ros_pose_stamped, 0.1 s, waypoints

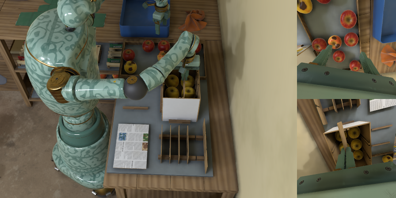R 567 -85 290, -1 0 -100, -100 -1 1, 2. L 452 346 206, 1 -1 -100, 39 92 -1, 76. Base. Camera 483 -1120 1454, -5 61 -79, 100 5 -2
right_pose: {position: {x: 0.5667, y: -0.0849, z: 0.2900}, orientation: {x: 0.710, y: -0.704, z: -0.002, w: 0.003}}
right_gripper: {position: 0.0017}
left_pose: {position: {x: 0.4516, y: 0.3463, z: 0.2056}, orientation: {x: 0.202, y: 0.979, z: -0.004, w: 0.004}}
left_gripper: {position: 0.0761}
base: {forward: 0.0000, left: 0.0000, turn_left: 0.000}

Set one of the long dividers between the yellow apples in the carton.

right_pose: {position: {x: 0.5589, y: -0.0513, z: 0.2840}, orientation: {x: 0.707, y: -0.707, z: -0.005, w: 0.001}}
right_gripper: {position: 0.0002}
left_pose: {position: {x: 0.4512, y: 0.3463, z: 0.2057}, orientation: {x: 0.198, y: 0.980, z: -0.003, w: 0.005}}
base: {forward: -0.0005, left: 0.0000, turn_left: 0.000}
